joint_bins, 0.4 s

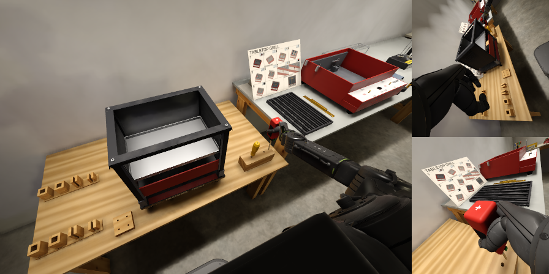R joints 8 57 -26 68 -19 -17 162, 549 -561 251, 81 25 -53, 27 -96 -4, 19, tips -4 21 100, 16 52 103, 4 52 103, -10 65 102, -25 67 91. L joints 47 119 -65 102 149 -61 -98, 314 511 491, 17 5 -98, -46 89 -3, 8, tips 14 -25 90, 14 -55 92, 5 -37 62, -8 -33 55, -18 -33 50. Torso joints 829. Base. Head -23 49. Camera 124 -31 856, 60 -26 -75, -40 -92 0

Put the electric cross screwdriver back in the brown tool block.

124 119 141 123 123 136 127 11 128 128 128 128 128 128 128 128 128 128 128 128 128 128 128 128 128 128 128 128 128 128 27 128 128 128 128 128 128 128 128 128 128 128 128 128 128 128 128 128 128 128 128 128
